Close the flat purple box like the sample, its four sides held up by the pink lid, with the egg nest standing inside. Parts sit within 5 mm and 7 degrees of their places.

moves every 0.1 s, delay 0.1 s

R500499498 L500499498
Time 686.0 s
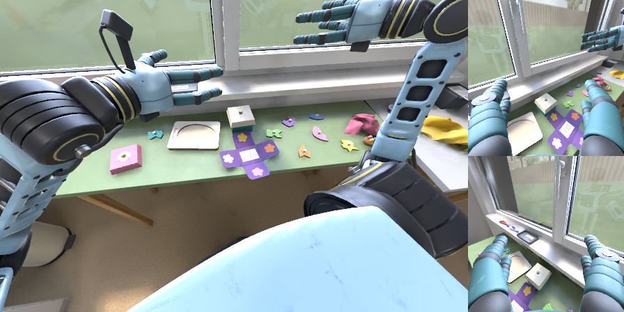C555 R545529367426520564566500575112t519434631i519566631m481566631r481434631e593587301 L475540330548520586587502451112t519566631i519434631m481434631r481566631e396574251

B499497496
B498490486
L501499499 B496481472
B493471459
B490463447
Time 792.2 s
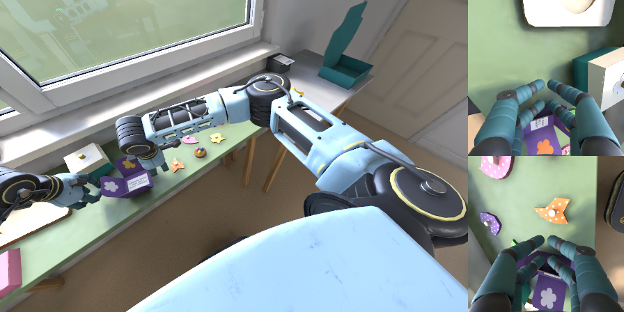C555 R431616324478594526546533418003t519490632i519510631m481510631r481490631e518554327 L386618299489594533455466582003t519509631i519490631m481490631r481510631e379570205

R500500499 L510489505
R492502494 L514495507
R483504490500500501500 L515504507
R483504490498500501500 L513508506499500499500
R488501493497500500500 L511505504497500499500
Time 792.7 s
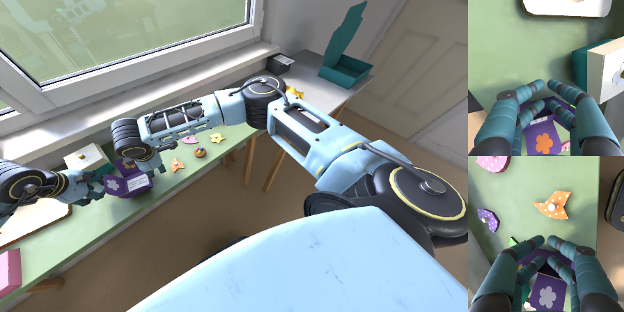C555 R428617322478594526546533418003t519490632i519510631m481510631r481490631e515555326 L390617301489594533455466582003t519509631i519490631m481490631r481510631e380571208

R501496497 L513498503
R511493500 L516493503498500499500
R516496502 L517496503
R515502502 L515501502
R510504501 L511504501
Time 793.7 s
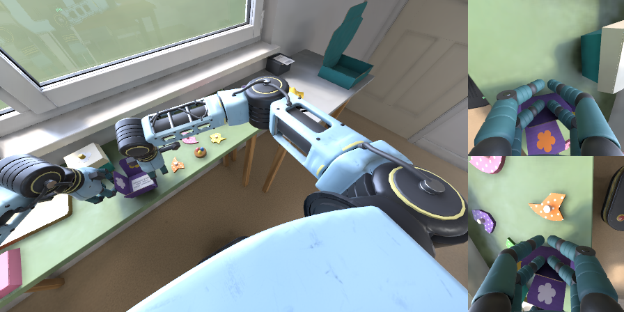C555 R431617322477595523547531417003t519490632i519510631m481510631r481490631e517555327 L397618303490595530454469583003t519509631i519490631m481490631r481510631e381574213

R501500500498500499500 L506498503499500499500
R500500500497500499500 L511497507498500498500
R497500499495500498500 L514497509497500497500
R495500498495500499500 L516498509497501496500
R491500495494500499500 L516500508497501495500
R489501494494499500500 L515501508497501494500
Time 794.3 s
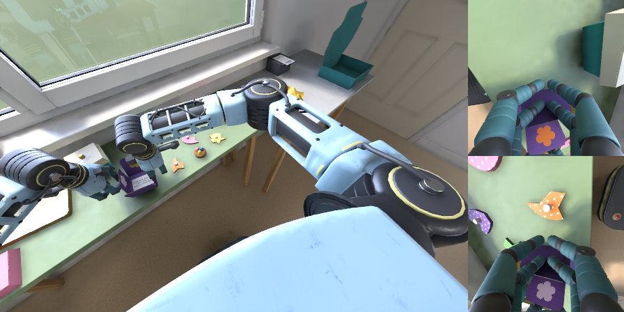C555 R430617322479596519547527416003t519490632i519510631m481510631r481490631e516556326 L400617305493596528453472584003t519509631i519490631m481490631r481510631e382575217

R491501495 L509500504
R495501496 L501499500498500499500
R497500497499500501500 L495498496498500501500
R496501497499500502500e496500498 L491498494498499502500
R492504495499500503500e496501497 L492499494499499502500
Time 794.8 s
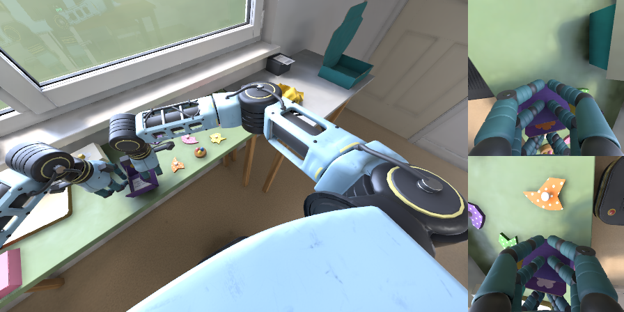C555 R427618320479597514548522415003t519490632i519510631m481510631r481490631e514557324 L403617306498597525453477585003t519509631i519490631m481490631r481510631e383576220

R488508493498499504500 L494499496
R488513492498499504500
R489515493498499504500 L498499498500500501500
R493513495498499503500 L496500497
R497508497 L493501495499500502500
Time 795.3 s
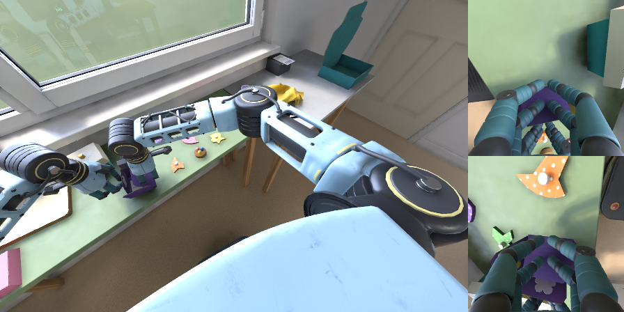C555 R422621318475596511548522415003t519490632i519510631m481510631r481490631e511559323 L400617305496597524452477585003t519509631i519490631m481490631r481510631e382575219

R505500501501500499500 L488502492
R514495506503501496500 L486503491
R522494511505502493500 L489502493
R527498513506503490500
R528504514506503489500 L503498501
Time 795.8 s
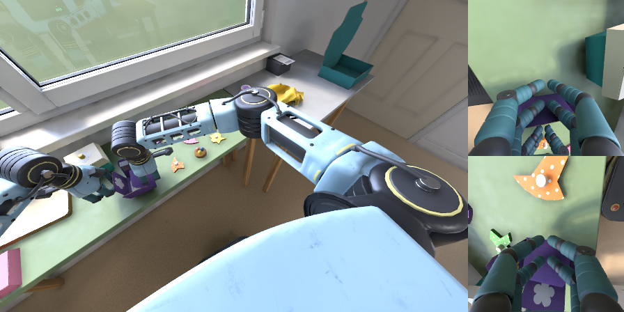C555 R424622319477597513548522415003t519490632i519510631m481510631r481490631e512559323 L396618302495597523453477585003t519509631i519490631m481490631r481510631e381574216

R526509513506503489500 L510497505
R517509508505502490500 L518496509501500499500
R508507503504502492500 L523496512502501498500
L526498513502501496500
R500501499 L526502513502501495500
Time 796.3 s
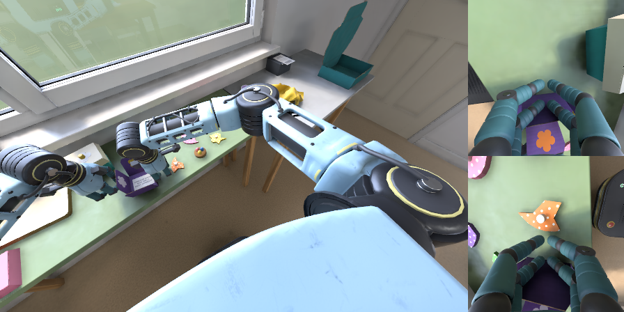C555 R433625323491598520548522415003t519490632i519510631m481510631r481490631e512558324 L399617304495597524453477585003t519509631i519490631m481490631r481510631e382575218

L525507513503501495500
L523512512503501495500
L519514509503501495500
L514514507503501496500
L509510504502501497500
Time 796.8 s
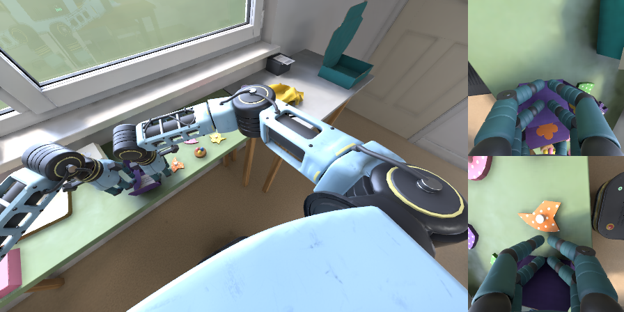C555 R432625323493597521548522415003t519490632i519510631m481510631r481490631e511558323 L408620310502596527452477585003t519509631i519490631m481490631r481510631e384579223

L505506502
hold
hold
hold
L495495496499500502500
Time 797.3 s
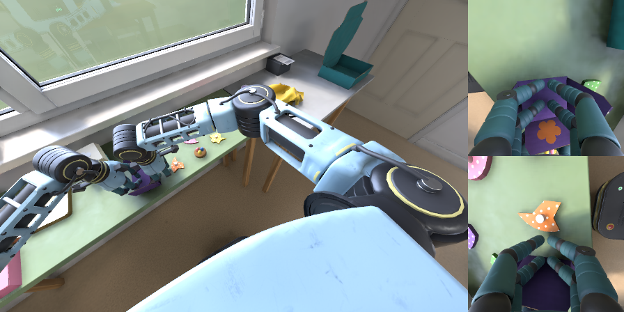C555 R432625323493597521548522415003t519490632i519510631m481510631r481490631e511558323 L410623311505596528452477585003t519509631i519490631m481490631r481510631e385580223

L489491492498499503500
L483488489498499505500
L480489487497499505500
L479492487497499506500
R503499500 L480496488497499505500
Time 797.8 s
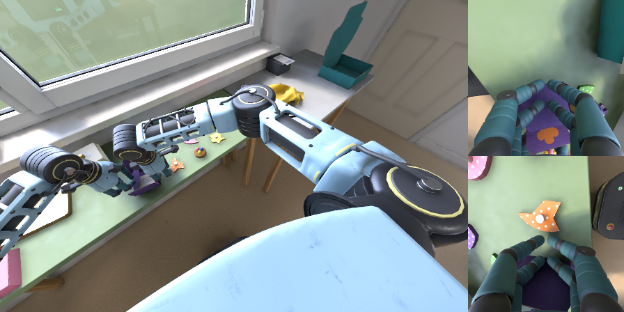C555 R432625323493597521548522415003t519490632i519510631m481510631r481490631e511558323 L406620308501596527453477585003t519509631i519490631m481490631r481510631e384578221

R508497503499499503500 L479499488498499504500
R513494506497498507500 L478500487
R519489510495498509500 L477498486
R521485511494498510500e537495519 L478494486
R517482509494502508500e529494514 L484490491500503500500
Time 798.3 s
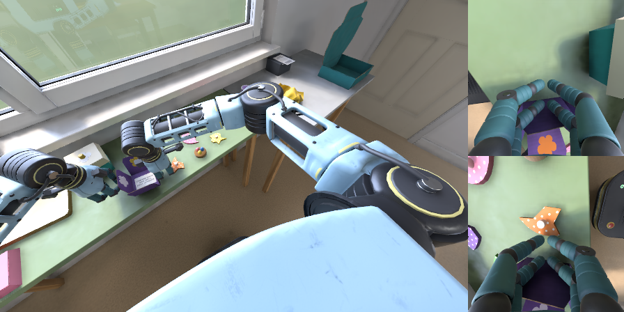C555 R435624324488597519548522415003t519490632i519510631m481510631r481490631e517558326 L397620303496597524453477585003t519509631i519490631m481490631r481510631e382575216

R510479504495507506500e517493508 L491487497499508500500
R504473501494514504500e508491504 L498482504499514500500
R502465498492519504500 L501476509499520500500
R501456497490525505500 L504470513499526500500
R501450495488529506500 L505467517499531500500
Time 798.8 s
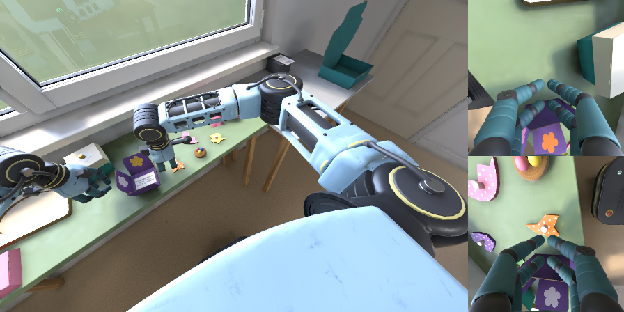C555 R439615326481597513536519409003t519490632i519510631m481510631r481490631e525555330 L392615302499597523464478591003t519509631i519490631m481490631r481510631e380572215

R499451490487533507500 L507471523499534500500
R497458482486534506500 L508477529500536499500
R493470469486535505500 L509486536502536499500
R491482458485534504500e488496496 L511493540503536498500
R489491449485534504500 L512497543504536498500
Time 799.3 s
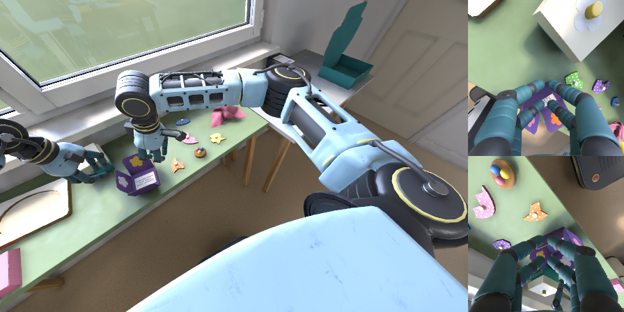C555 R438597321476597505492503400003t519490632i519510631m481510631r481490631e526550331 L394604312511597520507479597003t519509631i519490631m481490631r481510631e382570227

R488497446484535504500 L512499544504537498500
R488503446484535504500 L512500544504537499500
R490510450484535503500 L511503542505536499500
R492521459483534503500 L510509537506535498500
R494531468484532502500 L509516532506533498500
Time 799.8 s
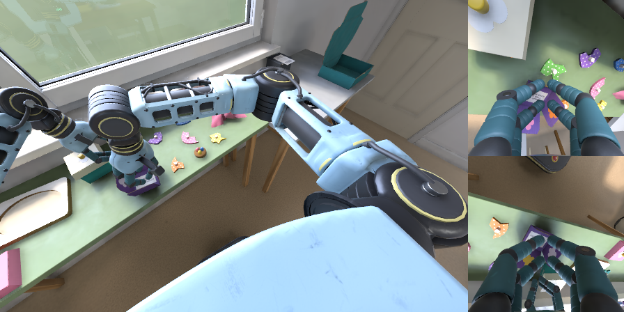C555 R433596301472596497448482417003t519490632i519510631m481510631r481490631e520552328 L399604329523596516553474581003t519509631i519490631m481490631r481510631e389567245

R497536478485529502500 L507521524506530498500
R498536485487525501500 L506523518506525499500
R500530490490519501500 L504520512505519499500
R500522493493513501500 L503515507504514499500
R501513496496508501500 L502509504
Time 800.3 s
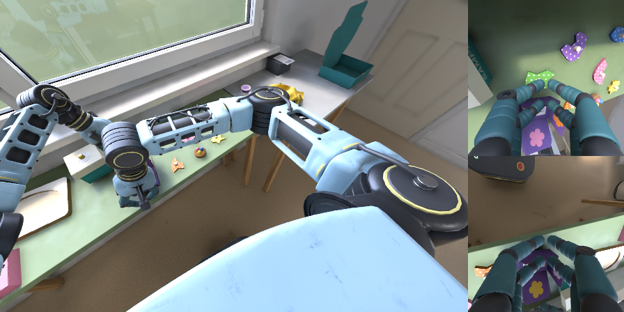C555 R430609291468594491421468447003t519490632i519510631m481510631r481490631e518561326 L401611339532594511579467552003t519509631i519490631m481490631r481510631e399565257

L501504501
hold
hold
hold
R499504501 L502503498
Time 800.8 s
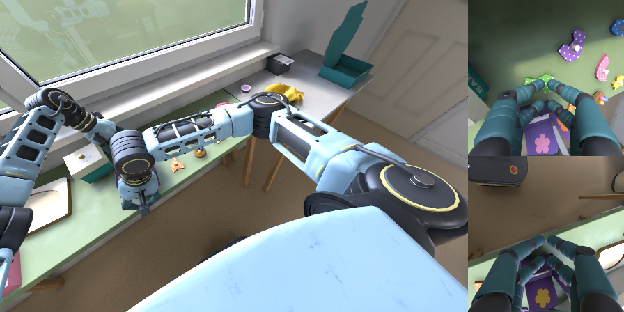C555 R430612290466594490418465454003t519490632i519510631m481510631r481490631e519564326 L402614340533594511582465546003t519509631i519490631m481490631r481510631e401565259

R498508503 L503506497
R498509504 L503508496500501500500
R498508504500500500500 L503507495
R498504505 L504505494
R497502506 L505502493
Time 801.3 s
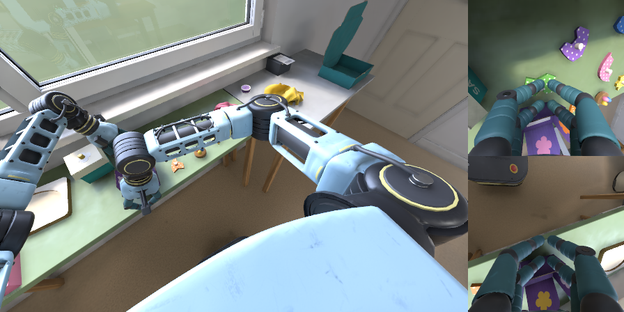C555 R429615292466594489418466454003t519490632i519510631m481510631r481490631e519565326 L402616339533594511582465545003t519509631i519490631m481490631r481510631e400566258

L504500494
hold
hold
hold
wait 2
L502495498
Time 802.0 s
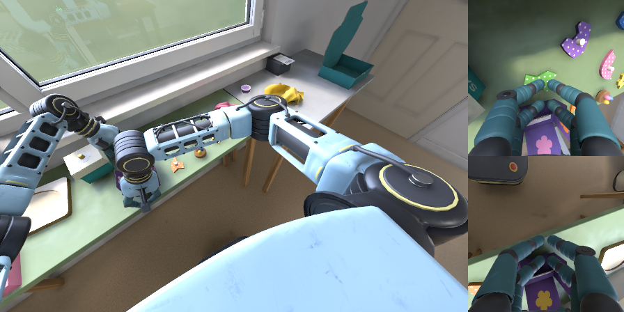C555 R428616293466594489418465454003t519490632i519510631m481510631r481490631e519565326 L403616338533594511582465545003t519509631i519490631m481490631r481510631e399568256

R500499501e498496500 L503492495
R497498508501500498500 L507492488500500502500
R492496515502500497500 L512496480498500503500
R489497521503501497500 L515500475497500504500
R487499523505501497500 L515502474495501503500
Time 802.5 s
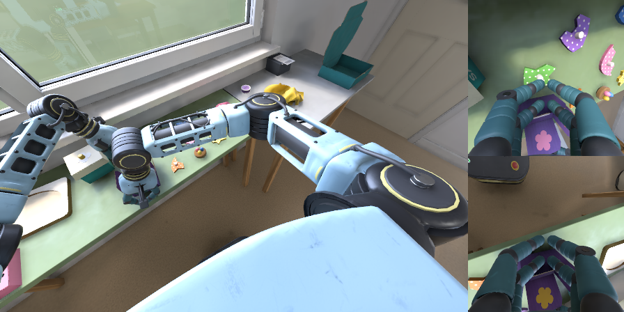C555 R427615296468594491417468454003t519490632i519510631m481510631r481490631e517564325 L405615334531594510583467546003t519509631i519490631m481490631r481510631e396569253

R488502521506501497500 L514504476494501503500
R490504518506501497500 L512504481494501503500
R494503512506501497500 L507504490495501503500
R497502507505501497500 L502502500497500504500
R498502504 L497501507499500504500
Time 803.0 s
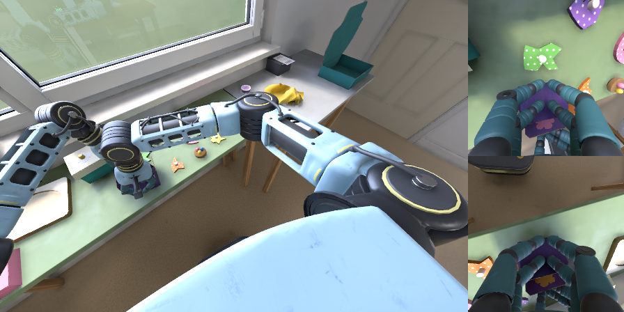C555 R423616304473596498415475453003t519490632i519510631m481510631r481490631e513562323 L409617327527596503585474547003t519509631i519490631m481490631r481510631e393571248

R498503504 L496501511
R496507508503501501500 L496501509501500502500
R495511511504501502500 L497500507
R494515512504501502500
R495516511504501502500 L500499502
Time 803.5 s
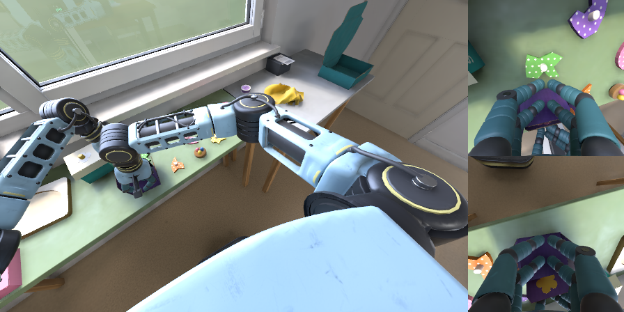C555 R421619307473596502415477453003t519490632i519510631m481510631r481491631e511562322 L407617330524597503585477547003t519509631i519490631m481490631r481510631e395570251

R497514508503501502500 L498500504501499501500
R499509503r500499500 L496501508502499501500
R503501495499500500500 L494502512
R508494487496499498500 L493503514
R513494479492498496500 L495502511
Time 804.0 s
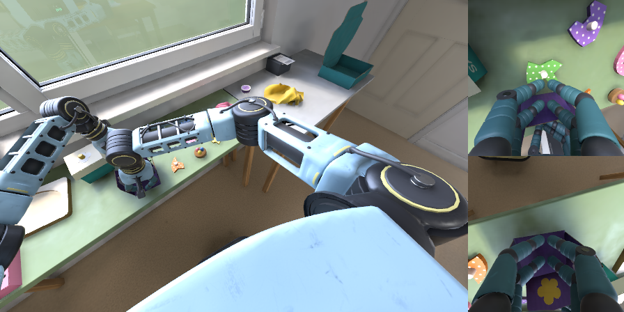C555 R420623309472596504415477453003t519490632i519510631m481510631r481490631e510564321 L406618333523597505585477547003t519509631i519490631m481490631r481510631e396569253

R516497475489497494500
R517505473488497493500e502505500 L502499497
R515509475489497494500 L506497490
R510509484491497495500 L510496482499500500500
R505507493493498496500 L513496477497501499500
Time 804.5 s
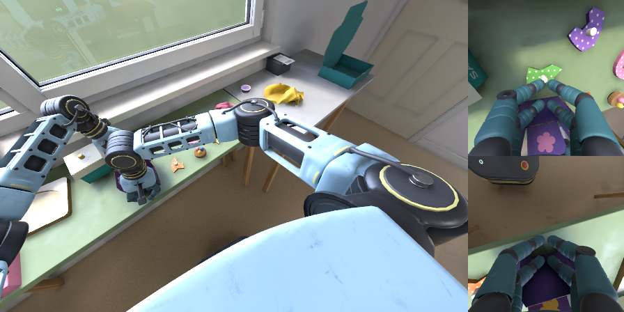C555 R425624299479597490415477453003t519490632i519510631m481510631r481490631e511565321 L405618334523597505585477547003t519509631i519490631m481490631r481510631e397568255

L515498475496501498500
R500501501497499499500 L515502474495501497500
L515507476495501497500
L513511478495501497500
R501500500500500500500 L511514482495502497500
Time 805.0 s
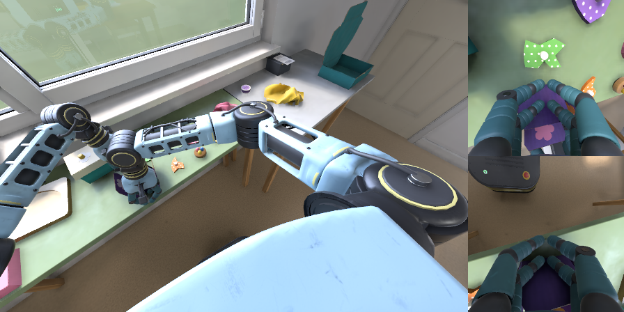C555 R426625298482597485415477453003t519490632i519510631m481510631r481490631e511566321 L411618324526597500585477547003t519509631i519490631m481490631r481510631e393571248

Rr500501500 L509515486495502497500
L506512491
L503507496
L499499504501500500500
R501499499 L494492511503499502500
